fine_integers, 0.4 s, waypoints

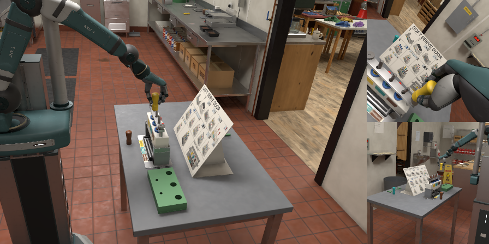R 7 547 1156, 0 0 -100, -6 100 0, 16, tips 16 29 124, 21 62 125, 4 60 124. Base. Camera 1149 282 1714, -83 29 -49, 29 95 7
732,54738,115648,1014,-31395,-65,1650,1568,2915,12421,2118,6160,12506,426,5969,12435,0,0,0

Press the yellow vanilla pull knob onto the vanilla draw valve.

847,54733,115661,1012,-31385,-68,143,1673,3762,12193,2074,5559,12318,440,5697,12308,-9476,-1,-7
